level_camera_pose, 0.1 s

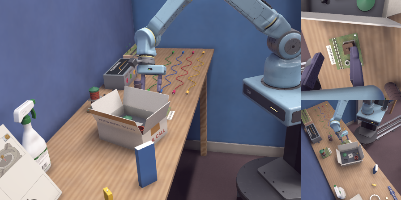R -62 518 1175, -12 87 -48, -95 3 30, 51. Base. Camera 642, -3 44 90, 100 8 0
R485630544488587452405503530051 B500500500

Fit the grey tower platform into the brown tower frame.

R481620537489591460406503534051
